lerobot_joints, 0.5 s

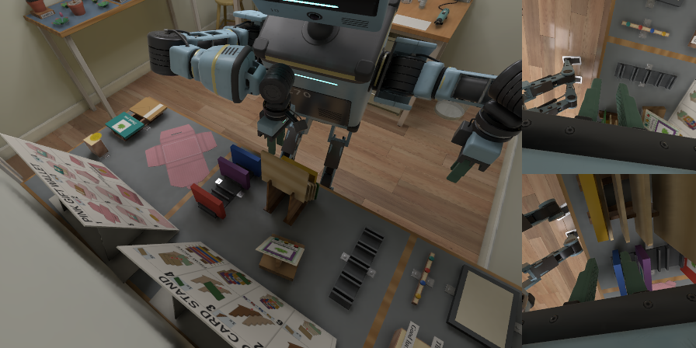R joints 138 18 -91 115 -72 87 15, 375 -16 189, 1 0 -100, 99 -16 1, 32. L joints 157 76 -94 113 112 -115 -58, 380 408 301, 0 0 -100, 99 -16 0, 22. Torso joints 373. Base. Camera 890 211 785, -54 -29 -79, -44 90 -3
{"right_j1.pos": 138.1, "right_j2.pos": 17.6, "right_j3.pos": -91.4, "right_j4.pos": 114.7, "right_j5.pos": -72.4, "right_j6.pos": 86.6, "right_j7.pos": 15.4, "right_grip.pos": 29, "left_j1.pos": 156.8, "left_j2.pos": 76.4, "left_j3.pos": -94.3, "left_j4.pos": 113.1, "left_j5.pos": 112.2, "left_j6.pos": -115.4, "left_j7.pos": -57.7, "left_grip.pos": 20, "t1.pos": 372.7, "forward.pos": 0.0, "left.pos": 0.0, "turn_left.pos": 0.0}

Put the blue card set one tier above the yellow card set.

{"right_j1.pos": 134.8, "right_j2.pos": 35.8, "right_j3.pos": -95.3, "right_j4.pos": 129.6, "right_j5.pos": -78.1, "right_j6.pos": 85.2, "right_j7.pos": 11.8, "right_grip.pos": 29, "left_j1.pos": 156.7, "left_j2.pos": 76.5, "left_j3.pos": -94.4, "left_j4.pos": 113.1, "left_j5.pos": 112.0, "left_j6.pos": -115.3, "left_j7.pos": -57.8, "left_grip.pos": 20, "t1.pos": 373.5, "forward.pos": 0.1, "left.pos": 0.0, "turn_left.pos": 0.0}
